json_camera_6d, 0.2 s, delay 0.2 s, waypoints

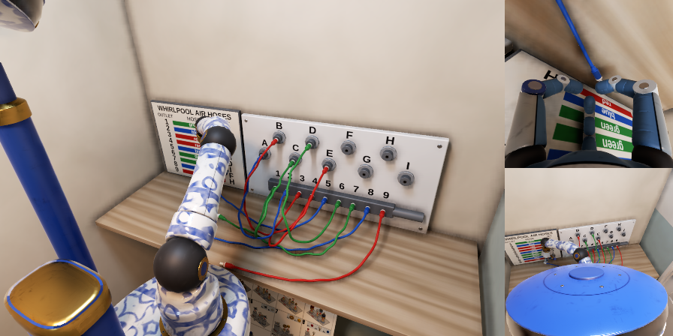R -156 39 1367, 5 76 65, -94 -18 29, 20, tips 0 -18 132, 16 10 131, -14 9 132. Base. Camera 1655, -7 -86 -50
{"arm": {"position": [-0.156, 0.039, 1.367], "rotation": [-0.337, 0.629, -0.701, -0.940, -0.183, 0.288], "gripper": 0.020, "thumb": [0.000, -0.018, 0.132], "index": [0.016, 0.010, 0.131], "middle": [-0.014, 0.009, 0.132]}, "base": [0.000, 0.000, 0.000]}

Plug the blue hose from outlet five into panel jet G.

{"arm": {"position": [-0.143, 0.092, 1.392], "rotation": [-0.291, 0.619, -0.729, -0.956, -0.155, 0.249], "gripper": 0.022, "thumb": [0.000, -0.019, 0.133], "index": [0.016, 0.010, 0.133], "middle": [-0.017, 0.010, 0.133]}, "base": [0.000, 0.000, 0.000]}
